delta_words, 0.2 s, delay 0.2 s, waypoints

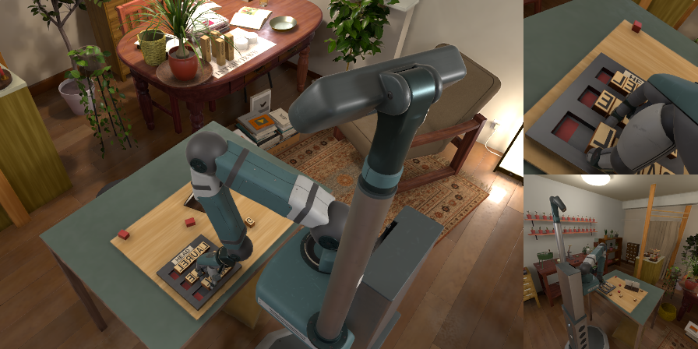R -146 1194 666, -6 97 -25, -76 12 63, 18, tips 16 24 125, 15 71 125, 7 44 68. Base. Camera 1247, 2 72 70, 100 -3 0

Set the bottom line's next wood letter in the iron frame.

R left 2 down 7 away 2 tipaway 0 close 15t499504499i500497499m500500500 B501500500
